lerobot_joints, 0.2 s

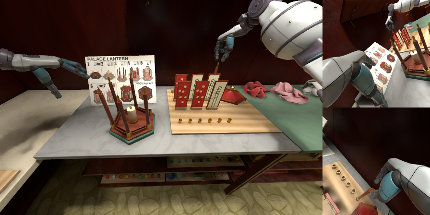R joints 124 43 -56 62 75 -81 -4, 967 -383 257, -1 0 -100, 94 34 0, 12, tips 22 35 153, 23 80 155, 9 54 93. L joints 111 82 -61 106 115 -50 -27, 725 395 206, 25 -24 -94, -66 66 -35, 119, tips 22 14 152, 30 -130 154, 6 -130 154. Torso joints 273. Base. Head -1 39. Camera 266 -2 433, 78 -2 -63, -2 -100 0
{"right_j1.pos": 124.5, "right_j2.pos": 42.5, "right_j3.pos": -56.3, "right_j4.pos": 62.3, "right_j5.pos": 75.4, "right_j6.pos": -80.8, "right_j7.pos": -4.3, "right_grip.pos": 10, "right_thumb_x.pos": 21.6, "right_thumb_y.pos": 35.1, "right_thumb_z.pos": 152.9, "right_index_x.pos": 23.4, "right_index_y.pos": 80.4, "right_index_z.pos": 155.0, "right_middle_x.pos": 8.6, "right_middle_y.pos": 54.4, "right_middle_z.pos": 92.9, "left_j1.pos": 111.1, "left_j2.pos": 82.0, "left_j3.pos": -61.3, "left_j4.pos": 106.1, "left_j5.pos": 114.7, "left_j6.pos": -50.0, "left_j7.pos": -27.5, "left_grip.pos": 100, "left_thumb_x.pos": 21.5, "left_thumb_y.pos": 13.5, "left_thumb_z.pos": 151.9, "left_index_x.pos": 29.9, "left_index_y.pos": -129.7, "left_index_z.pos": 153.6, "left_middle_x.pos": 5.8, "left_middle_y.pos": -130.2, "left_middle_z.pos": 154.5, "t1.pos": 272.5, "forward.pos": 0.0, "left.pos": 0.0, "turn_left.pos": 0.0, "pan.pos": -1.4, "tilt.pos": 38.7}

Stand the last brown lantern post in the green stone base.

{"right_j1.pos": 124.1, "right_j2.pos": 42.6, "right_j3.pos": -56.3, "right_j4.pos": 62.5, "right_j5.pos": 75.3, "right_j6.pos": -80.6, "right_j7.pos": -4.2, "right_grip.pos": 11, "right_thumb_x.pos": 21.8, "right_thumb_y.pos": 34.9, "right_thumb_z.pos": 152.9, "right_index_x.pos": 23.3, "right_index_y.pos": 79.7, "right_index_z.pos": 154.9, "right_middle_x.pos": 8.6, "right_middle_y.pos": 54.5, "right_middle_z.pos": 93.1, "left_j1.pos": 111.1, "left_j2.pos": 82.0, "left_j3.pos": -61.3, "left_j4.pos": 106.1, "left_j5.pos": 114.7, "left_j6.pos": -50.0, "left_j7.pos": -27.5, "left_grip.pos": 100, "left_thumb_x.pos": 21.5, "left_thumb_y.pos": 13.5, "left_thumb_z.pos": 151.9, "left_index_x.pos": 29.9, "left_index_y.pos": -129.7, "left_index_z.pos": 153.6, "left_middle_x.pos": 5.8, "left_middle_y.pos": -130.2, "left_middle_z.pos": 154.5, "t1.pos": 272.5, "forward.pos": 0.0, "left.pos": 0.0, "turn_left.pos": 0.0, "pan.pos": -1.4, "tilt.pos": 38.7}
